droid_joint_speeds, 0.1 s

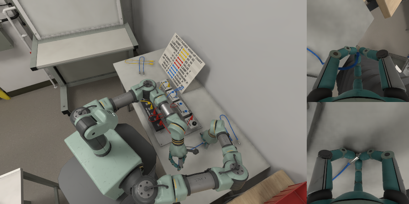R joints 86 39 -106 85 -116 84 -58, 549 -254 -14, 0 0 -100, -16 -99 -1, 10, tips 0 -16 131, 10 7 131, -8 7 130. L joints 87 -6 -91 103 -100 68 -40, 265 -231 123, -33 -44 -83, -50 -67 55, 7, tips 0 12 145, 10 -6 145, -9 -6 144. Torso joints 331. Base. Camera 9 -293 1044, 41 40 -82, 71 -71 0

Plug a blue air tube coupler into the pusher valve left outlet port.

[0.07, 0.02, 0.00, 0.06, 0.01, 0.06, -0.01, 1.00, 0.000, 0.000, 0.000, 0.000, 0.000, 0.000, 0.000, 0.000, 0.000, 0.00, 0.00, 0.00, 0.01, -0.01, 0.00, 0.01, 0.85, 0.000, 0.000, 0.000, 0.000, 0.000, 0.000, 0.000, 0.000, 0.000, 0.000, 0.000, 0.000, 0.00]
